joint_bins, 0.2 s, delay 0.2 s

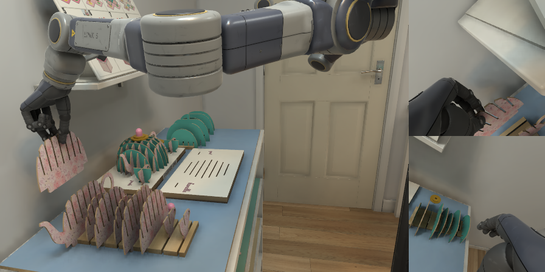R joints 50 71 -52 99 51 -97 27, 540 -269 316, 0 0 -100, 100 0 0, 96, tips 15 -12 123, 21 106 124, 4 106 125, -13 107 122, -28 104 102. L joints 68 86 -83 75 71 -63 24, 577 454 236, -4 -1 -100, -97 -26 4, 0, tips 16 -42 124, 21 -56 124, 3 -53 123, -10 -40 66, -21 -39 60. Torso joints 691. Base. Camera -56 787 436, 56 -77 -32, -82 -57 -6

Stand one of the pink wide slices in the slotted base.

128 127 127 128 127 129 128 255 128 128 128 128 128 128 128 128 128 128 128 128 128 128 128 139 128 124 166 118 122 157 0 128 128 128 128 128 128 128 128 128 128 128 128 128 128 128 129 128 128 128
